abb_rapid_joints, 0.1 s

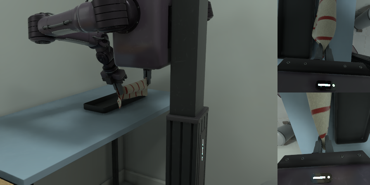R joints 83 113 -101 124 -74 -7 18, 244 -466 105, 0 0 -100, 99 -15 0, 7. L joints 81 -4 -103 98 -52 -11 88, 281 -221 102, -7 -45 -89, -99 15 0, 6. Torso joints 760. Base. Camera -403 1057 461, 40 -88 -24, -91 -42 -1
T_ROB_R: MoveAbsJ [83.1,113.0,-100.6,124.0,-74.3,-7.0,18.4], vmax, fine, tool0;
T_ROB_R: g_MoveTo 7.5;
T_ROB_L: MoveAbsJ [81.1,-4.4,-102.8,98.1,-51.6,-10.9,88.3], vmax, fine, tool0;
T_ROB_L: g_MoveTo 5.6;
Set_torso [760.4];
Set_base [0.0,0.0,0.0];

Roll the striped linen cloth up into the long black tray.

T_ROB_R: MoveAbsJ [82.7,113.3,-100.8,123.6,-73.7,-7.5,17.7], vmax, fine, tool0;
T_ROB_R: g_MoveTo 6.5;
T_ROB_L: MoveAbsJ [80.6,-4.1,-103.1,98.2,-50.5,-11.5,87.7], vmax, fine, tool0;
T_ROB_L: g_MoveTo 6.9;
Set_torso [761.3];
